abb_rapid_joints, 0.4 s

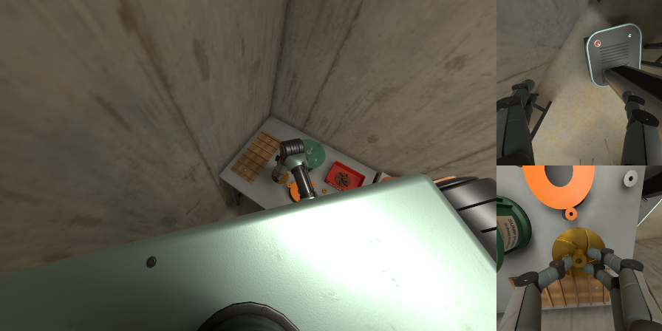R joints -7 0 103 0 -95 -127, 380 -238 122, 1 0 -100, -61 79 -1, 13, tips 0 -16 143, 12 19 145, -12 9 145. L joints -58 10 116 6 -58 80, 69 275 53, 0 0 -100, -27 -96 0, 126, tips 0 75 146, 12 -74 147, -12 -74 147. Torso joints 907. Base. Camera 111 -14 867, 42 -10 -90, -23 -97 0
T_ROB_R: MoveAbsJ [-6.9,0.1,102.7,0.1,-95.4,-127.4], vmax, fine, tool0;
T_ROB_R: g_MoveTo 13.4;
T_ROB_R: Set_thumb [0.0,-16.4,142.5];
T_ROB_R: Set_index [11.5,19.1,145.4];
T_ROB_R: Set_middle [-11.5,9.1,144.8];
T_ROB_L: MoveAbsJ [-57.7,10.1,115.5,6.3,-57.6,79.6], vmax, fine, tool0;
T_ROB_L: g_MoveTo 126.1;
T_ROB_L: Set_thumb [0.0,75.0,145.5];
T_ROB_L: Set_index [11.5,-73.6,146.7];
T_ROB_L: Set_middle [-11.5,-73.9,146.8];
Set_torso [906.5];
Set_base [0.0,0.0,0.0];

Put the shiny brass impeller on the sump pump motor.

T_ROB_R: MoveAbsJ [-1.2,16.9,113.2,18.0,-110.7,-120.4], vmax, fine, tool0;
T_ROB_R: g_MoveTo 0.0;
T_ROB_R: Set_thumb [0.0,18.1,120.9];
T_ROB_R: Set_index [11.5,-13.5,128.7];
T_ROB_R: Set_middle [-11.5,-20.8,127.1];
T_ROB_L: MoveAbsJ [-57.6,10.1,115.5,6.3,-57.6,79.6], vmax, fine, tool0;
T_ROB_L: Set_thumb [0.0,75.2,145.4];
T_ROB_L: Set_index [11.5,-74.1,146.5];
T_ROB_L: Set_middle [-11.5,-74.0,146.7];
